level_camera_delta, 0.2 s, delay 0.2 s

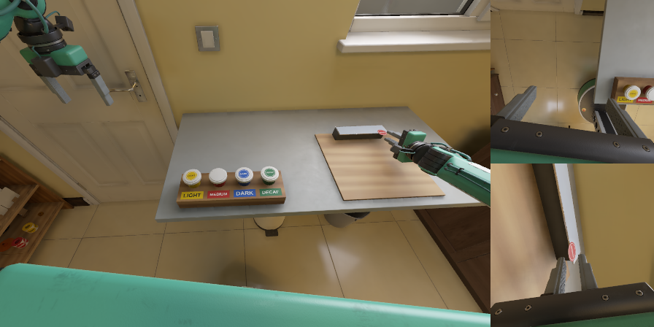R 582 513 581, -5 34 94, -3 -94 34, 20. L -417 269 452, 0 100 0, 100 0 -9, 110. Base. Camera 580, 0 76 65, 100 0 0

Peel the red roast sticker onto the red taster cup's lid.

R498504508500500500497 L500500500
